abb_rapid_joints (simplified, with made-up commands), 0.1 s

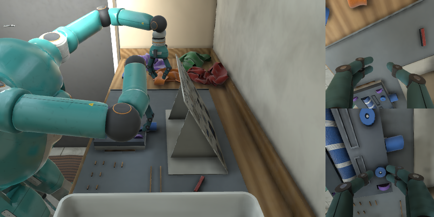R joints 104 31 -66 103 84 -98 102, 417 34 65, 0 -1 -100, 99 -16 1, 28, tips 0 -23 146, 12 22 146, -12 22 147. L joints 108 91 -78 102 -77 87 8, 497 360 134, 0 -1 -100, 89 -45 1, 30, tips 0 24 145, 12 -23 146, -12 -22 146. Torso joints 400. Base. Camera 490 -807 606, 2 87 -49, 100 -2 0
T_ROB_R: MoveAbsJ [103.5,31.4,-65.9,103.5,84.1,-98.1,102.5], v10, fine, tool0;
T_ROB_R: g_MoveTo 28.1;
T_ROB_R: Set_thumb [0.0,-22.9,145.6];
T_ROB_R: Set_index [11.5,22.5,146.5];
T_ROB_R: Set_middle [-11.5,22.3,146.8];
T_ROB_L: MoveAbsJ [108.0,90.7,-78.3,101.6,-77.1,87.1,8.5], v10, fine, tool0;
T_ROB_L: g_MoveTo 29.5;
T_ROB_L: Set_thumb [0.0,24.2,145.2];
T_ROB_L: Set_index [11.5,-22.6,146.4];
T_ROB_L: Set_middle [-11.5,-22.3,146.1];
Set_torso [400.4];
Set_base [0.0,0.0,0.0];

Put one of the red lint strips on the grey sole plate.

T_ROB_R: MoveAbsJ [104.2,33.8,-64.5,104.8,85.9,-99.1,96.3], v100, fine, tool0;
T_ROB_R: g_MoveTo 9.3;
T_ROB_R: Set_thumb [0.0,-8.9,140.6];
T_ROB_R: Set_index [11.5,11.5,143.5];
T_ROB_R: Set_middle [-11.5,10.3,143.8];
T_ROB_L: MoveAbsJ [108.0,90.7,-78.3,101.6,-77.1,87.1,8.6], v10, fine, tool0;
T_ROB_L: g_MoveTo 29.6;
T_ROB_L: Set_thumb [0.0,23.5,145.5];
T_ROB_L: Set_index [11.5,-22.6,146.3];
T_ROB_L: Set_middle [-11.5,-21.8,146.1];
Set_base [-0.1,0.1,0.0];
